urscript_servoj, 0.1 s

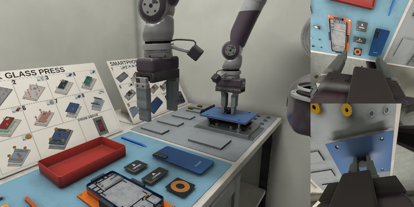R joints -15 13 47 97 1 22 103, 378 -105 73, 0 1 -100, -100 -1 0, 25. L joints 21 17 10 120 0 32 -20, 369 308 174, 1 0 -100, 2 -100 0, 88. Torso joints 802. Base. Camera 38 686 322, 65 -72 -25, -75 -66 -4
servoj([-0.2537, 0.2287, 0.8239, 1.6990, 0.0136, 0.3842, 1.7987]) # right
rq_move(187) # right
servoj([0.3701, 0.3015, 0.1795, 2.0872, 0.0074, 0.5631, -0.3570]) # left
rq_move(15) # left
set_torso([0.802])
set_base([0.000, 0.000, 0.0000])

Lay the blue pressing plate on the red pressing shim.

servoj([-0.2549, 0.2637, 0.8407, 1.6800, 0.0148, 0.3505, 1.7982]) # right
rq_move(255) # right
set_base([0.000, 0.000, 0.0002])
